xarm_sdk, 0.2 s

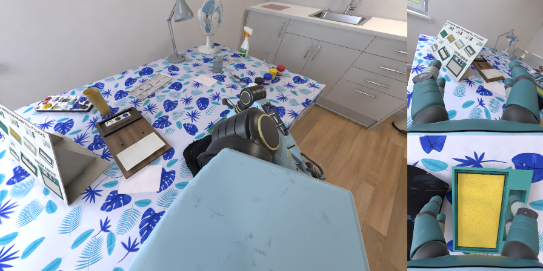R 144 -523 64, 29 -8 -95, -31 -95 -1, 112, tips 19 -65 132, 19 66 131, -19 67 131, -19 -67 131. L 440 183 237, 58 -81 -7, -76 -57 32, 112, tips 19 66 131, 19 -66 131, -19 -66 131, -19 66 131. Base. Head -67 52. Camera 80 -69 566, 24 -56 -79, -92 -40 0
right.set_servo_cartesian([144.4, -523.0, 63.5, -179.5, -17.4, -17.9])
right.set_gripper_position(850)
right.move_thumb(18.6, -65.4, 131.5)
right.move_index(18.6, 65.9, 130.9)
right.move_middle(-18.6, 66.5, 131.2)
right.move_ring(-18.6, -66.6, 131.2)
left.set_servo_cartesian([439.7, 182.8, 236.9, 102.5, -71.1, 23.5])
left.set_gripper_position(850)
left.move_thumb(18.6, 66.1, 131.0)
left.move_index(18.6, -66.2, 131.0)
left.move_middle(-18.6, -66.2, 131.0)
left.move_ring(-18.6, 66.2, 131.0)
base.move(0.0, 0.0, 0.0)
head.move(-66.6, 52.3)

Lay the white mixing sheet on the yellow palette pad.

right.set_servo_cartesian([183.2, -494.9, 83.6, -179.3, -18.5, -7.5])
right.move_thumb(18.6, -65.6, 131.4)
right.move_index(18.6, 66.3, 130.8)
right.move_middle(-18.6, 67.0, 130.7)
right.move_ring(-18.6, -66.8, 130.8)
left.set_servo_cartesian([439.9, 182.7, 236.8, 102.5, -71.1, 23.4])
base.move(0.1, 0.0, 0.0)
head.move(-66.5, 52.3)
